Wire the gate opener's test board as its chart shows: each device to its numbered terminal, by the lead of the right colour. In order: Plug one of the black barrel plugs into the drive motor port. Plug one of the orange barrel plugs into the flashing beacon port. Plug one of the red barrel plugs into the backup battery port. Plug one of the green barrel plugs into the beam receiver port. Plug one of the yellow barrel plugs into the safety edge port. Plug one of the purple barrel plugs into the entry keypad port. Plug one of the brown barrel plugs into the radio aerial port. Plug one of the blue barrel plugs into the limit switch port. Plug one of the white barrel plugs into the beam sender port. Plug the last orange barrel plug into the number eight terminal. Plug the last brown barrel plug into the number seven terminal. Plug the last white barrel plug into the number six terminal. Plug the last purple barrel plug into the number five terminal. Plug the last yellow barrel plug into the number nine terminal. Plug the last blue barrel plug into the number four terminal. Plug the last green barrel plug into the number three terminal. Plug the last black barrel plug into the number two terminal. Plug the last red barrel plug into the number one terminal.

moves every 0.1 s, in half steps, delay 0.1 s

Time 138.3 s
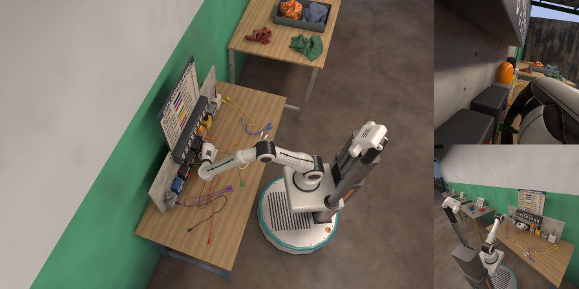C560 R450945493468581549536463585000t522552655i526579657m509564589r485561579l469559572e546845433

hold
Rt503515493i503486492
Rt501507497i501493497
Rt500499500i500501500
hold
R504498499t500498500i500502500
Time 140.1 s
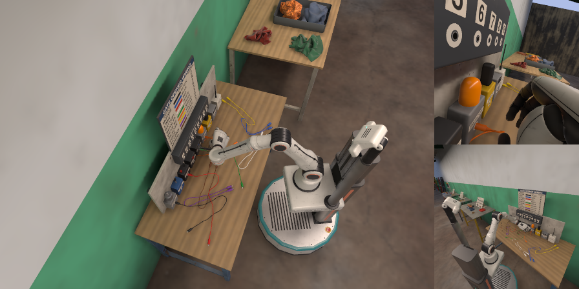C560 R472932509472588539538473588013t524542655i525591656m509561605r486557593l469557583e565827441

R564488617481512504500l501499501
R558492616482512507500l501500501
R556496617484512509500
R552500618485512511500
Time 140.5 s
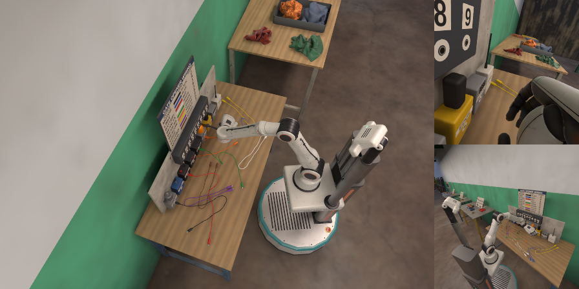C560 R485931533472592527546489588013t524542655i525591656m509561605r486557594l470555584e574823452

R550502618489510512500
R547508620491510513500
R545512623493508515500
R541514622495506515500
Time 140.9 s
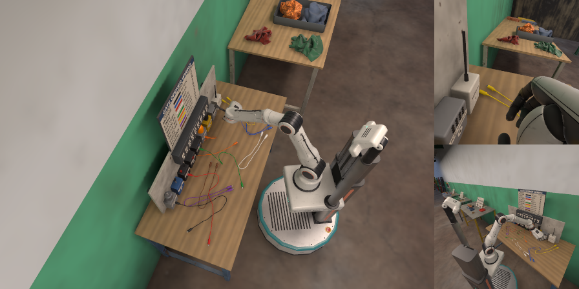C560 R496932559465592519553503585013t524542655i525591656m509561605r486557594l470556585e578824463

R538518618497506514500
R530526614499506514500
R521534606501504515500
R509536586504504511500
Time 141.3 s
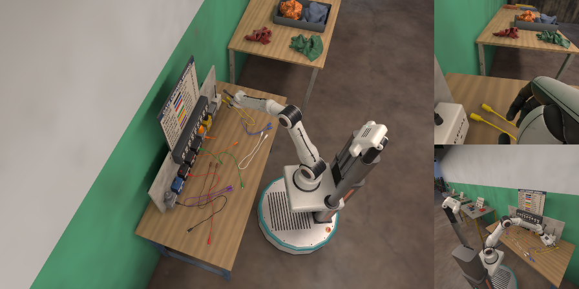C560 R503936586456588517555512582013t524542655i525591656m509561605r486557594l470556585e579831477

R500536563
R493530537
R492522519502502500500
R493512505
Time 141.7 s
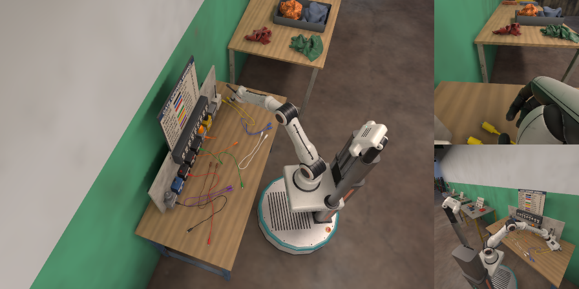C560 R504944601452586518556515582013t524542655i525591656m509561605r486557594l470556585e576839487

hold
hold
hold
hold
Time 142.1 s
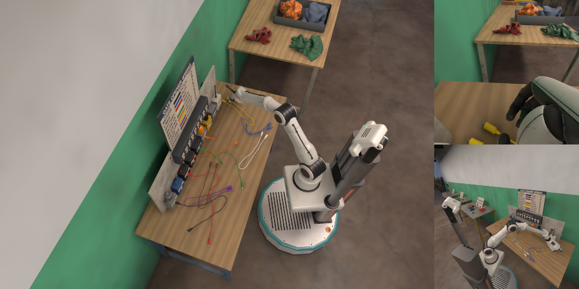C560 R503946602452586518556514581013t524542655i525591656m509561605r486557594l470556585e575841488

hold
hold
R501498496
hold
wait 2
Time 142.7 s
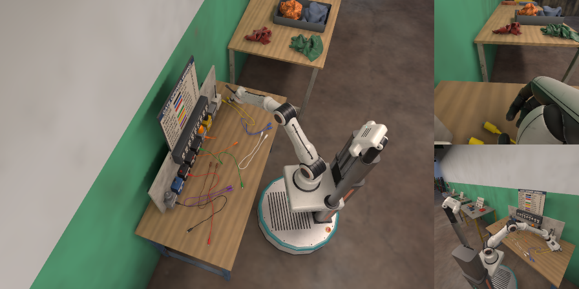C560 R503946602452586518556514581013t524542655i525591656m509561605r486557594l470556585e575841488

R488504510
R473512521
R468520526502500500500
R473520523
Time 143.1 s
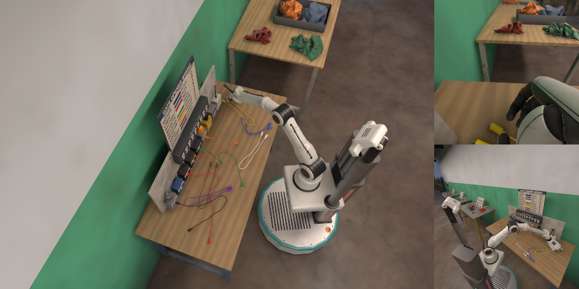C560 R499948605452586518556514581013t524542655i525591656m509561605r486557594l470556585e573845490

R483524513
R495526503
R500522498
R502518498
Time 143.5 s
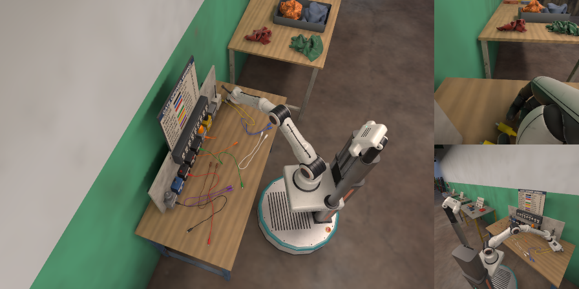C560 R496954608452586519556514581013t524542655i525591656m509561605r486557594l470556585e570851493

hold
hold
hold
Rt500505499i500496501
hold
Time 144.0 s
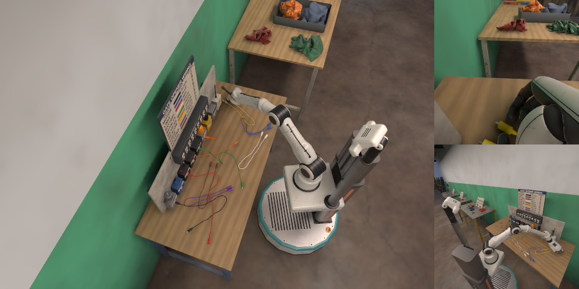C560 R496955608452585519556513582013t524542655i525590656m509561605r486557594l470556585e570852493

R501504496t500504500i500496501
Rt500502500i500496500
Rt500502500i500496500
Rt500503500i500496501
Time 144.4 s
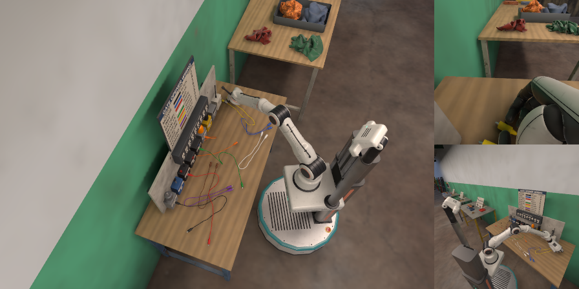C560 R496955608452585520556513582005t524547655i525586656m509561605r486557594l470556585e570852493

Rt500503500i500496501
Rt500504500i500496501
Rt500499500i500500501
Rt501502499i501498499m500500499r500500499l500500499
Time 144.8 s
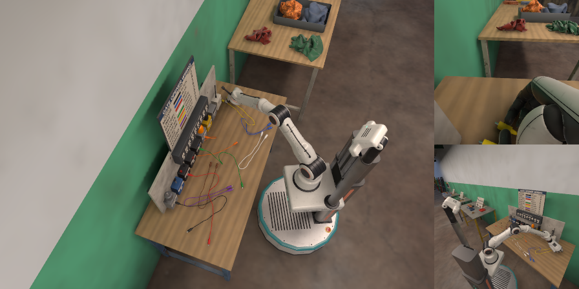C560 R496956608452585519556513582000t524550655i526581657m509561605r486557594l470556585e570852493

Rt501505497i501495497m500500496r500500496l501500496
Rt501509496i501493496m500499495
Rm500500495r500500496l501501496
Rt501508497i501493497m500500495r500500496l501501496
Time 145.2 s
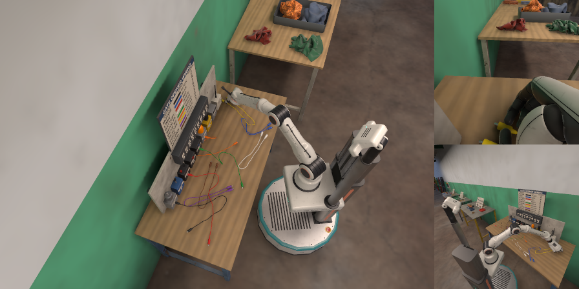C560 R496956608452585519556513581000t524551654i526580656m509561601r486557591l470556582e569852493

Rm500500495r500500496
Rm500500496r500501496l500501497
Ri501492497m500500496r500501496l500501497
R507492497t502510496i502491496m500500496r500501496l500501497
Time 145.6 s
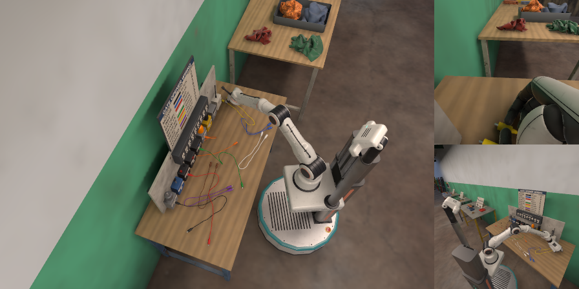C560 R496956608452585519556513582000t524551654i526580656m509561595r486557586l470557577e569852493

R515480495i502490495m500501496r500501496l500501497
R528458491500502500500i502491496r500501497l500501497
R542434484502504500500t501506498i501494497m500502498r500501497
R554418474502504498500t501505498m500502498r499502498l500501499
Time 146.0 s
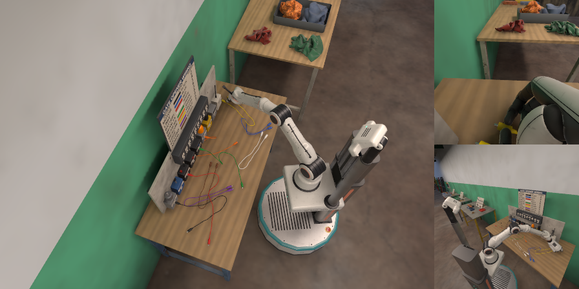C560 R499952607452585520557513581000t524551654i526579656m510562591r486558581l469559573e572848492

R564408466501506496500t501506498
R570402457502508490500t501508497i501492496r499502499
R572400447506508481500t501509497
R571402441507510475500t502510496i502490495
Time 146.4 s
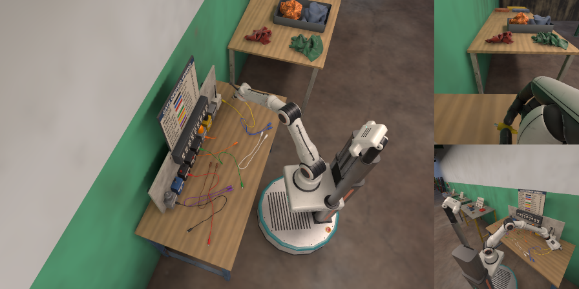C560 R512932600455586524561510579000t524551654i526579657m509564589r485560580l469560572e581832481

R569406438508514471500t502511495i502489494
R568410436513516468500
R566412436515518466500
R566410436519522467500
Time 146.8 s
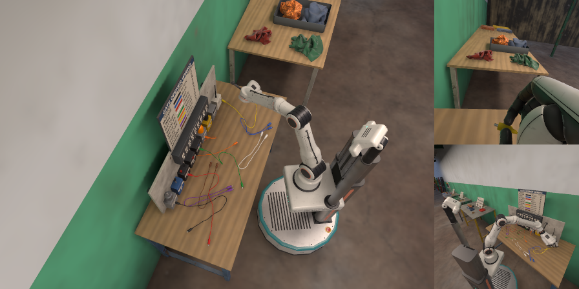C560 R529912588476590535568490572000t524552654i526579657m510564589r485561579l469560572e589820466

R566410436522524470500
R560408435526522473500
R548406432527522475500
R532402431528520481500
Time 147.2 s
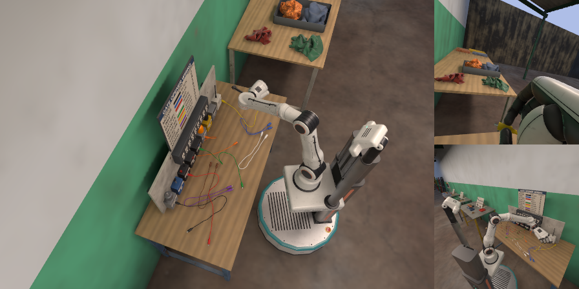C560 R545891574501585552574464557000t524552654i526579657m510564589r485561579l469560572e595814454

R512398429531514490500
R496396428531508500500
R486394426527502507500
R482396429522496513500
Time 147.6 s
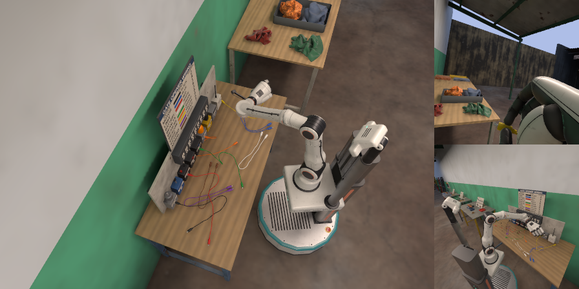C560 R549868559512571570576448539000t524552654i526579657m510564589r485561579l469560572e601811444

R481396431517492518500
R482394429514486521500
R483394431511484525500
R484392440511484527500
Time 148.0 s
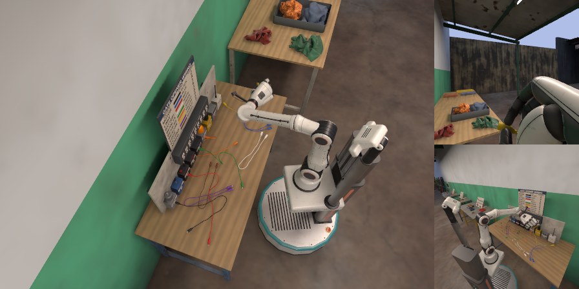C560 R544845544499561579580453537000t524552654i526579657m510564589r485561579l469560572e614809436

R484384448511484529500
R486378460510488531500
R489378475508492530500
R488372487510494533500
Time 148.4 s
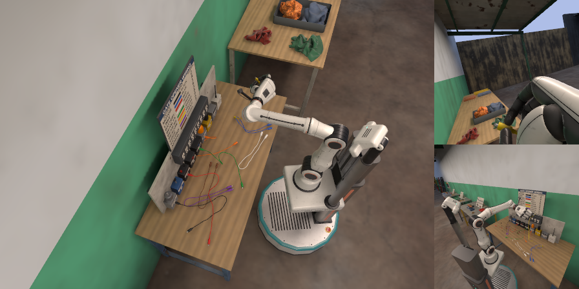C560 R540820533478552583584467543000t524552654i526579657m510564589r485561579l469560572e625810431

R491372494510496533500
R493372496510498533500
R493376496510498531500
R493392496511498527500
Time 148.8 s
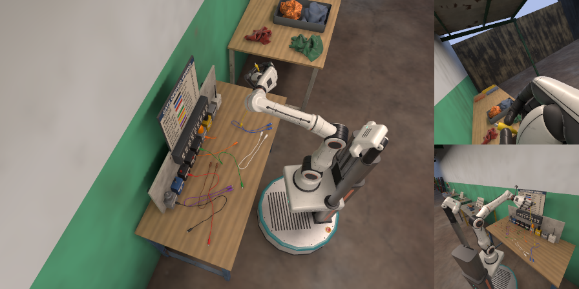C560 R537791531465540585589485543000t524552654i526579657m510564589r485561579l469560572e624809432

R494412499510498522500
R496436499509498518500
R496454499507498514500
R498474498
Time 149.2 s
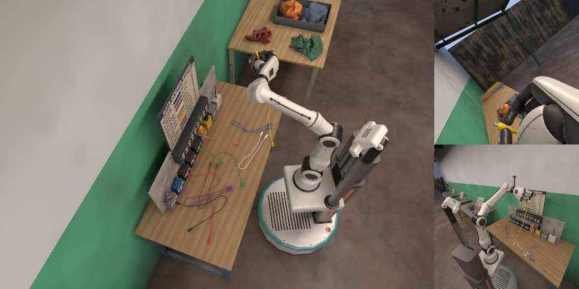C560 R535770531459528587590498544000t524552654i526579657m510564589r485561579l469560572e618809434

hold
R500498500502500502500t503509496i502490494
Rt502506498i501493496
Rt502505499i501494497
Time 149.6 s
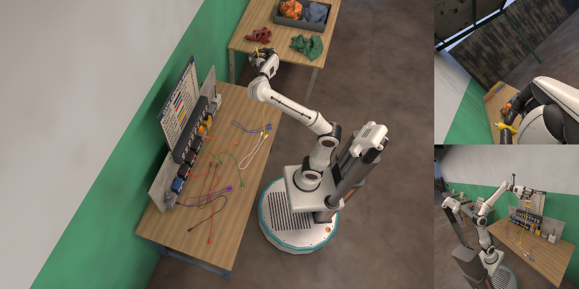C560 R535767531457525587590500544000t524552654i526579657m510564589r485561579l469560572e617809434

hold
hold
Rt501505498
R502500502
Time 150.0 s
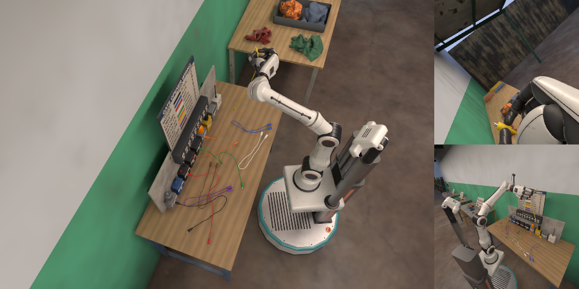C560 R535767531457525587590501544000t525551655i526579657m510564589r485561579l469560572e617809434

hold
hold
R500498498
hold
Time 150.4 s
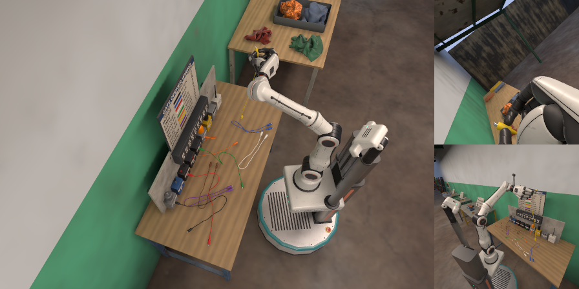C560 R535767531457525587590501544000t525551655i526579657m510564589r485561579l469560572e617809434

hold
hold
hold
hold
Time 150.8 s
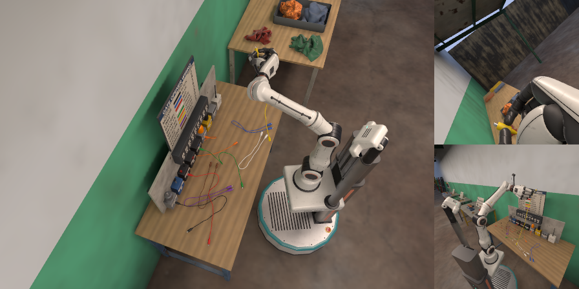C560 R535767531457525587590501544000t525551655i526579657m510564589r485561579l469560572e617809434

hold
hold
hold
hold
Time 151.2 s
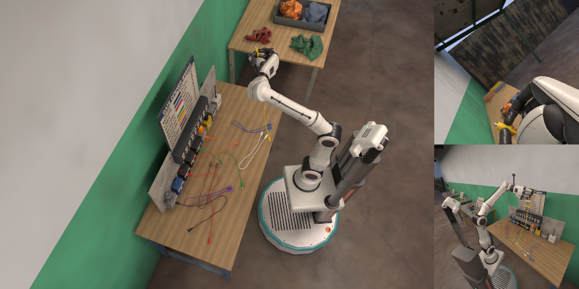C560 R535767531457525587590501544000t525551655i526579657m510564589r485561579l469560572e617809434

hold
hold
hold
hold
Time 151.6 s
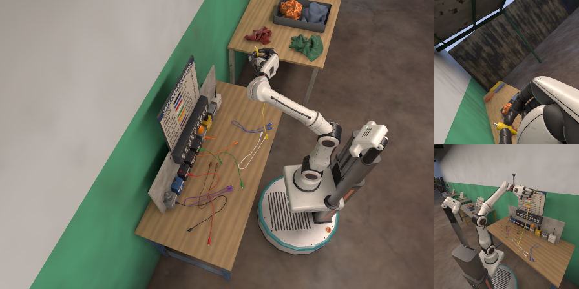C560 R535767531457525587590501544000t525551655i526579657m510564589r485561579l469560572e617809434

hold
hold
hold
hold
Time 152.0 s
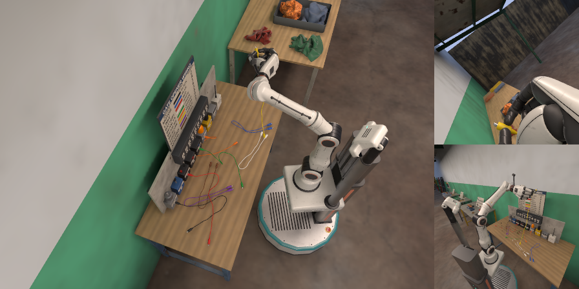C560 R535767531457525587590501544000t525551655i526579657m510564589r485561579l469560572e617809434

hold
hold
hold
hold
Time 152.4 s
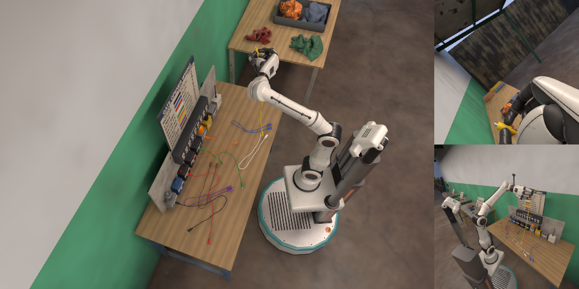C560 R535767531457525587590501544000t525551655i526579657m510564589r485561579l469560572e617809434

hold
hold
hold
hold
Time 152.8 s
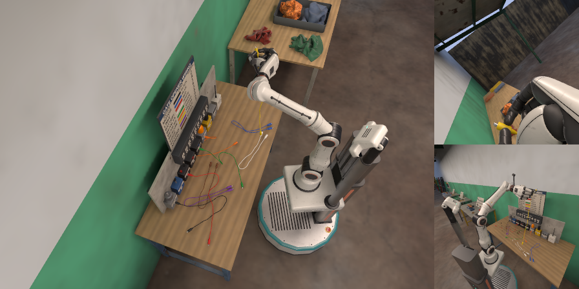C560 R535767531457525587590501544000t525551655i526579657m510564589r485561579l469560572e617809434

hold
hold
hold
hold
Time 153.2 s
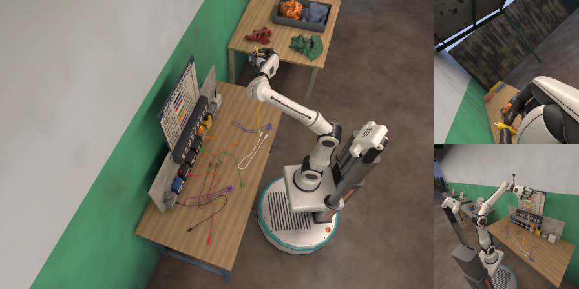C560 R535767531457525587590501544000t525551655i526579657m510564589r485561579l469560572e617809434

hold
hold
hold
R506512509499502496500
